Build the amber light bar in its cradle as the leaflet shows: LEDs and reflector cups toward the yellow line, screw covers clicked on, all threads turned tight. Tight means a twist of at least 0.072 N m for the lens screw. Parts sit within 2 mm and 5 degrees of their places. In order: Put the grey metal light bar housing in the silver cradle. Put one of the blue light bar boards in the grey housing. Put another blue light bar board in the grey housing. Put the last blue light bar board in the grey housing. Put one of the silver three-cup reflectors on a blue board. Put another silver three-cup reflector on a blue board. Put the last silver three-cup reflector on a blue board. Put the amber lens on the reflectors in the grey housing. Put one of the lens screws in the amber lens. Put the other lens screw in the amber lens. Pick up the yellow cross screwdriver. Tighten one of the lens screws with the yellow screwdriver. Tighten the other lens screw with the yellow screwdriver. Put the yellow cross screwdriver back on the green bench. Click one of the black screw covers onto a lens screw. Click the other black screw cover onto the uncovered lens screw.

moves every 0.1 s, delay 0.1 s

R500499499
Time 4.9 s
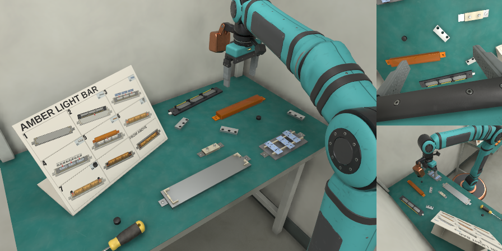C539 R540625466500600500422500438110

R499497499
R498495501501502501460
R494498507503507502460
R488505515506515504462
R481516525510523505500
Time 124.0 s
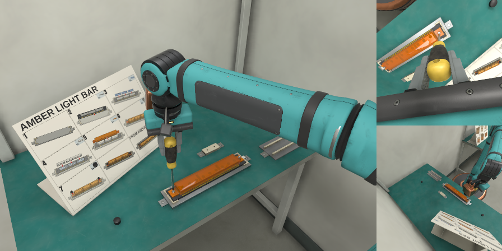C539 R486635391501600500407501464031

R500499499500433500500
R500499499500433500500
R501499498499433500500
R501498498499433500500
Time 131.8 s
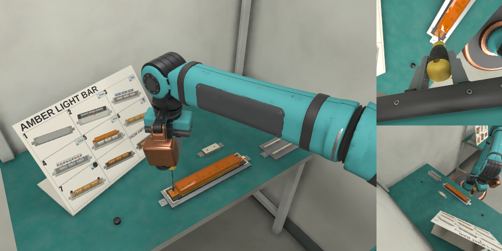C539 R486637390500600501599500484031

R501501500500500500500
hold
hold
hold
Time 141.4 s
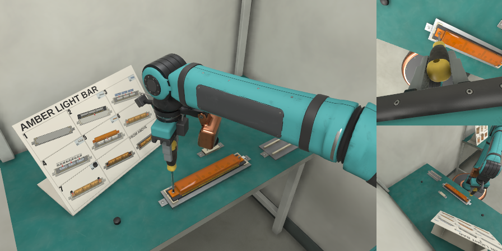C539 R486637390500600500533500595031

R501496500500497500500
R501493500500491500500
R501492500500472500500
R501494500500453500500
R501497500500439500500
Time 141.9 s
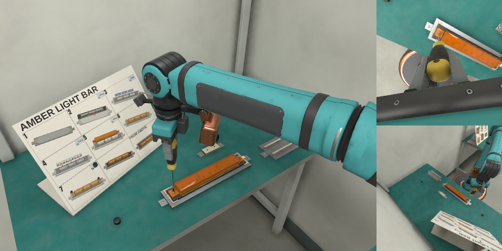C539 R486636390500600500522500597031

R501498500501434500500
R500499500501433501500
R500499500500433501500
R500499500500433500500
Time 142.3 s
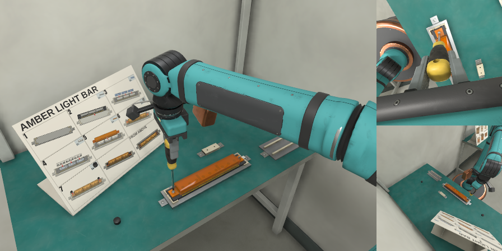C539 R486636390500600500449500586031

R500499500500433500500
R500498499501433500500
R500498499500433501500
R500498499500433501500
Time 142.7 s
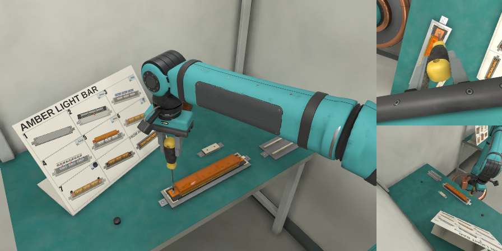C539 R486636391501600500403501523031

R500499499500433500500
R500499499500433500500
R500499499500433500500
R501499499500433500500
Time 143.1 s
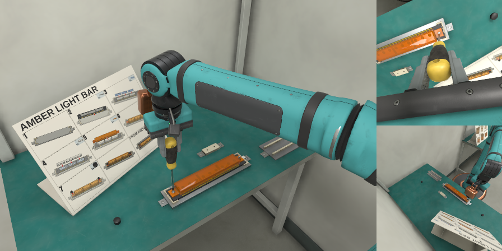C539 R486636390501600500416501446031

R501499499500433500500
R501499499500433500500
R501498499500433500500
R501498499499433500500
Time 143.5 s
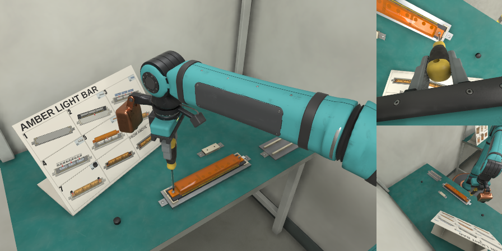C539 R486636390501600501481501402031

R501498499499433500500
R501499499499433500500
R501499499500433500500
R501499498500433500500
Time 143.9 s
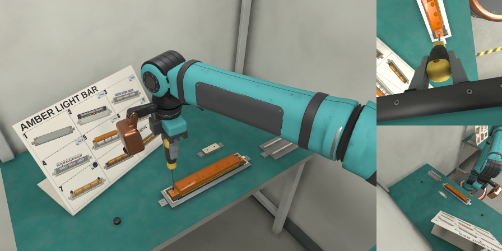C539 R486636390500600500549500413031

R501499498500436500500
R501501499500455500500
R501503500500477500500
R501504500
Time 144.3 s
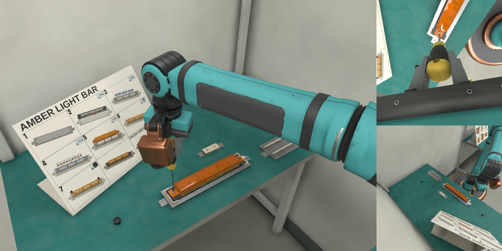C539 R486636390500600500598500479031

R501504499
hold
hold
hold
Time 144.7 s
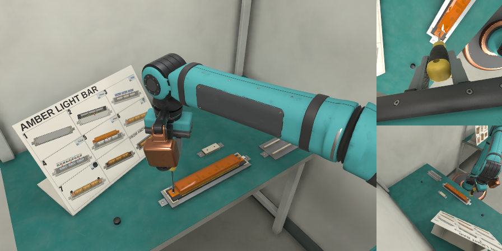C539 R486637390500600500599500484031

R500501500500522500500
R500501500500545500500
R500501500500563500500
R500500500500567500500
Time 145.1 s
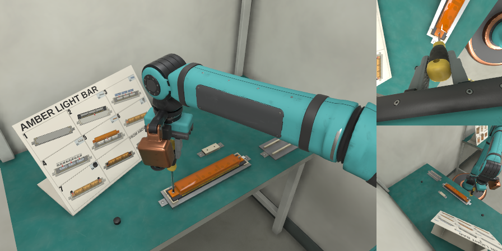C539 R486637390500600500593500464031

R501500500500568500500
R501500500500568500500
R501500500500568500500
R501500500500568500500
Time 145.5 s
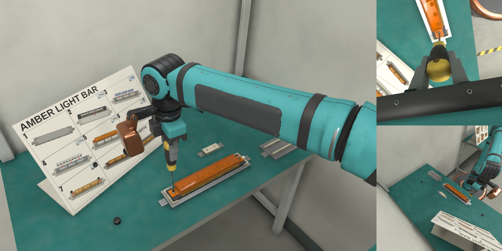C539 R486637390500600500538500408031

R501500500500568500500
R501500499501568500500
R501500499501568500500
R501500499501568500500
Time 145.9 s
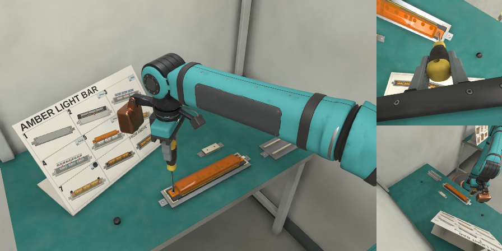C539 R486638391500600499459500409031

R501500500500568500500
R501500500500568500500
R501500499500568500500
R501500499501568500500
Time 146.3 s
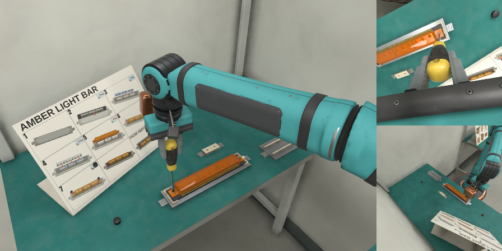C539 R486638391500600499405500467031

R501500499501567500500
R501500499500567500500
R501500499500568500500
R501500499500568500500
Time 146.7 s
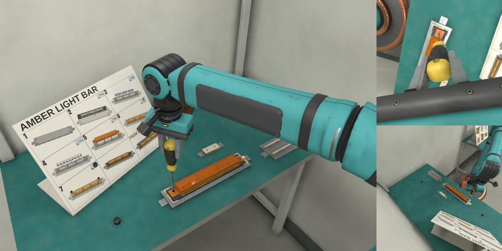C539 R486638390500600500411500546031

R501500498500568500500
R501500499500568500500
R501500499500568500500
R500500499500564500500
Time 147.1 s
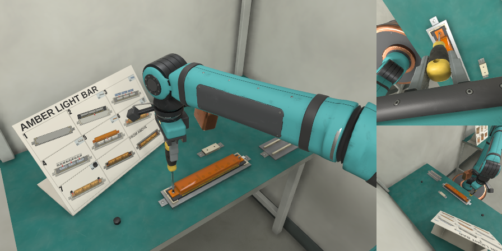C539 R486638390500600500473500596031

R500500499500545500500
hold
hold
hold
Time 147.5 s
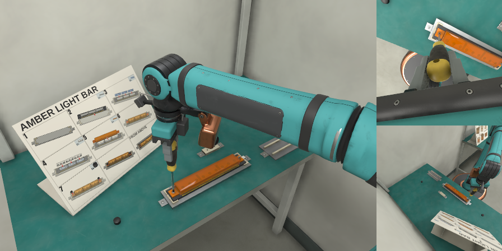C539 R486638390500600500532500595031

R501500499501500500500
hold
hold
R501496500500497500500
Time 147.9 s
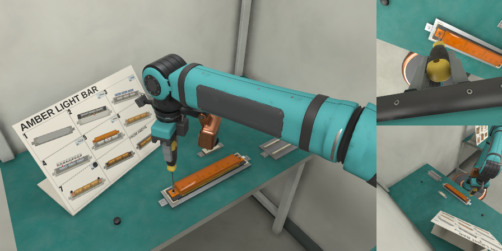C539 R486638390500600500533500594031

R501493500500491500500
R501492500500472500500
R501494499501453500500
R501497500500438500500
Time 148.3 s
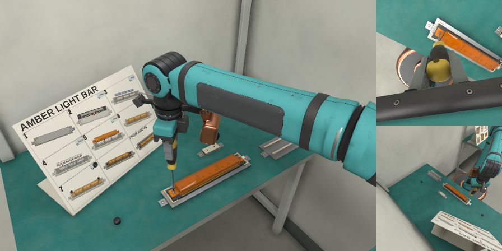C539 R486636390500600500515500599031

R501498500500434500500
R500499500500433500500
R500499500501433501500
R500499500501433501500
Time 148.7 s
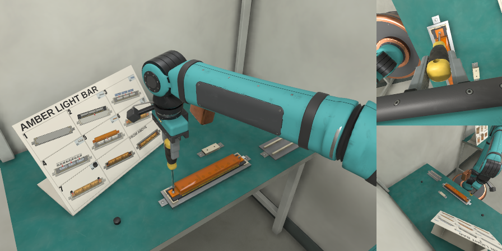C539 R486636390501600499441501581031

R501498500500433501500
R500498500500433500500
R500498500500433500500
R500499500501433500500
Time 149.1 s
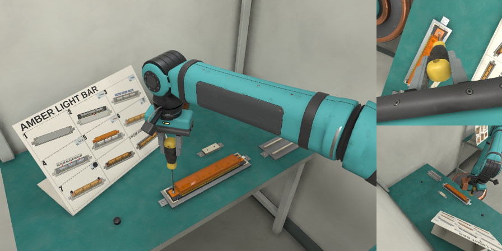C539 R486636391500600500403500523031

R500499499500433501500
R500499499500433501500
R500499499500433500500
R500499499500433500500
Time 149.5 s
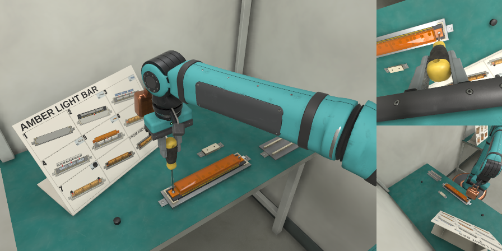C539 R486636391500600500422500438031

R500499499500433500500
R501498499500433500500
R501498499500433500500
R501498498500433500500
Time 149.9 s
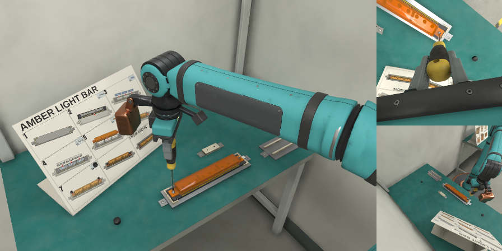C539 R486636390500600500491500400031

R501499498500433500500
R501499498500433500500
R501499499500433500500
R501499499500433499500
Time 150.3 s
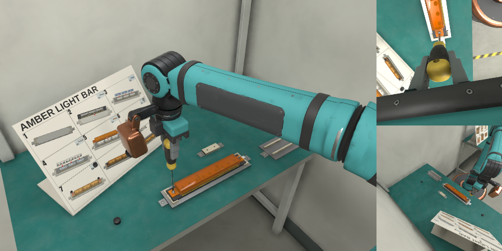C539 R486636390500600501565501424031

R501499499500436499500
R501501499500455499500
R501502499500477500500
R501504500
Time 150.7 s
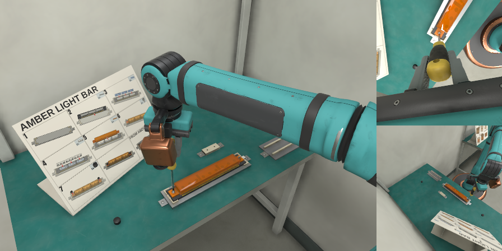C539 R486636390500600500598500482031

R501504499
R501503499500500500500
hold
hold
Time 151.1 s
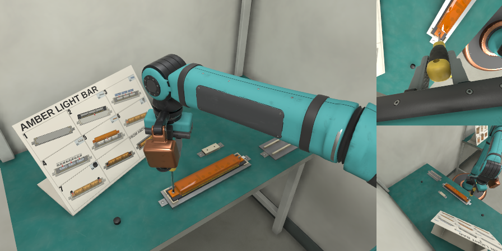C539 R486638390500600500599500484031

R500500500500522500500
R500500500500544500500
R500500500500562500500
R501500500500565500500
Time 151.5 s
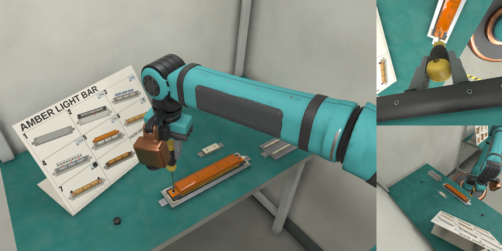C539 R486638390500600500590500456031

R501500500500566501500
R501500500500566501500
R501500500500567500500
R501500500500567500500
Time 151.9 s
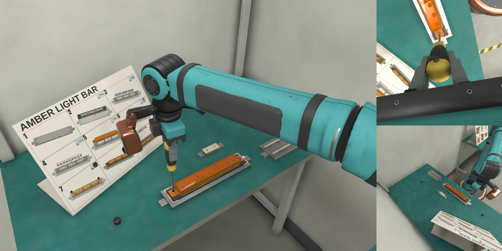C539 R486638390500600500532500405031

R501500500500567500500
R501500500500566500500
R501500499500566500500
R501500499500566500500
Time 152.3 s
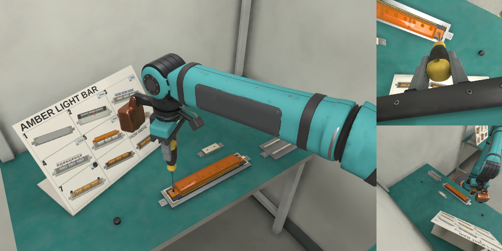C539 R486638391500600499454500411031

R501500499501566500500
R501500499500566500500
R501500499500566500500
R501500499500566500500
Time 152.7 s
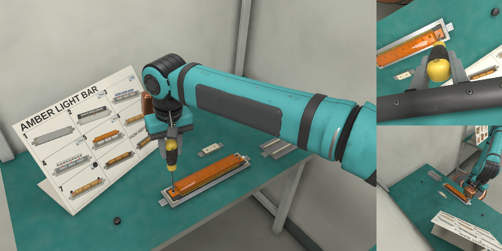C539 R486638391500600500404500471031

R501500499500566500500
R501500499500566500500
R501500499500566500500
R501500498501566500500
